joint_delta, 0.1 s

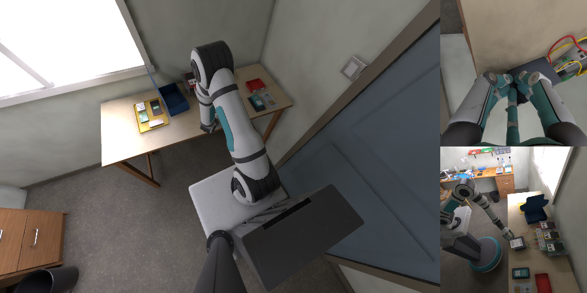R joints -1 48 124 57 -46 -9, 570 -135 890, 50 -59 -64, 42 -48 77, 15, tips 0 -16 146, 15 -5 147, 11 10 145, -11 10 145, -15 -5 146. Torso joints 769. Base. Camera -3 162 1696, 42 -21 -89, -44 -90 0

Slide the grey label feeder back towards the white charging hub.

R515509474518510481508t500500501i500500500m481511497r506508502l500500500 B500500500
